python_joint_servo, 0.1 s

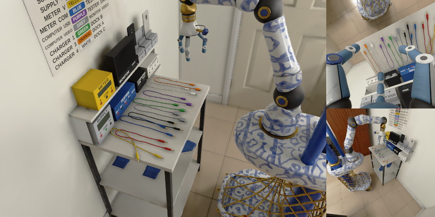R joints 25 22 14 76 -2 90 -47, 496 -111 1121, -11 7 -99, 81 58 -5, 97, tips 0 -61 147, 47 27 147, -47 27 147. Torso joints 514. Base. Camera 180 912 1749, 31 -67 -67, -92 -38 -4
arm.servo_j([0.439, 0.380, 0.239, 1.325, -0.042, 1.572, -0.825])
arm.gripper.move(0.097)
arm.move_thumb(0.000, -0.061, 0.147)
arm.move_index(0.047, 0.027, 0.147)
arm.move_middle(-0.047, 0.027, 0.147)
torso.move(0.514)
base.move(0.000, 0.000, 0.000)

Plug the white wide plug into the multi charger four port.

arm.servo_j([0.480, 0.453, 0.186, 1.361, -0.039, 1.453, -0.760])
arm.gripper.move(0.078)
arm.move_thumb(0.000, -0.053, 0.147)
arm.move_index(0.037, 0.021, 0.147)
arm.move_middle(-0.037, 0.021, 0.147)
